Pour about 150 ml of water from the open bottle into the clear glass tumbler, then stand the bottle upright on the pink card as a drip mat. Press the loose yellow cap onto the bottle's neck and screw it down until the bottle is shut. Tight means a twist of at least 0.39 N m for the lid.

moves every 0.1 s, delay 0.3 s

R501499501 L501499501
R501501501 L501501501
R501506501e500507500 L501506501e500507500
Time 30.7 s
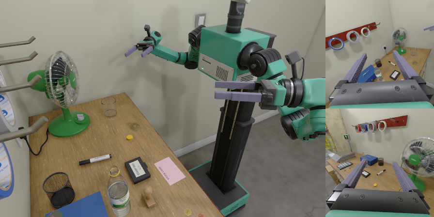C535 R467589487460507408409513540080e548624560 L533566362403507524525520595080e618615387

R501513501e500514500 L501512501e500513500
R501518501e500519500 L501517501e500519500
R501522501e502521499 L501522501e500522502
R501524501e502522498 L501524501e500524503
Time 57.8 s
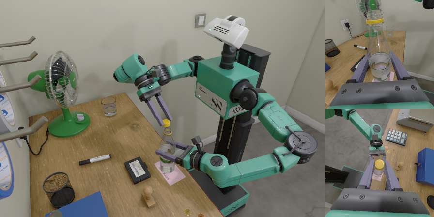C535 R504618393548571448427500432030e499613482 L499650397423521561562500578057e617629374

hold
hold
hold
hold
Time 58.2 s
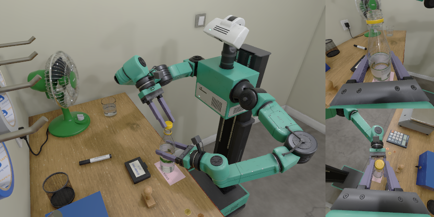C535 R506618392550570449428500430030e500612480 L499650397423521561562500578057e617629374

hold
hold
hold
R500502502
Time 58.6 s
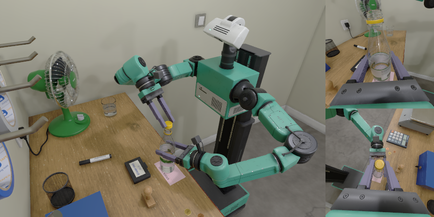C535 R506618391550570449428500430030e500612480 L499650397423521561562500578057e617629374

R500506501
R500507501
R500506502
R501505503
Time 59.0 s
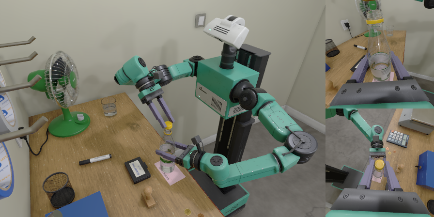C535 R506619391550570449428500430030e500612480 L499650397423521561562500578057e617629374

R501504502
R501504502
R501504502
R501503502
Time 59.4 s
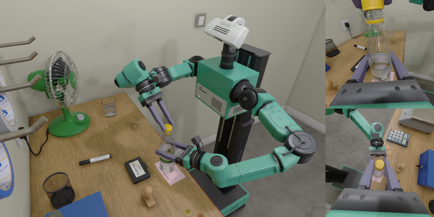C535 R505622391550570449428500430030e500614481 L499650397423521561562500578057e617629374

R501501502
R501501502
hold
hold
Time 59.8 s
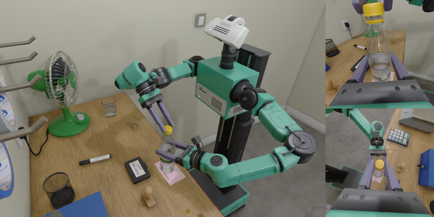C535 R506623391550570449428500430030e499616481 L499650397423521561562500578057e617629374

R500501501500504500500
R500501501500508500500e497511505
R500501502500512500500
R500501501500515500500
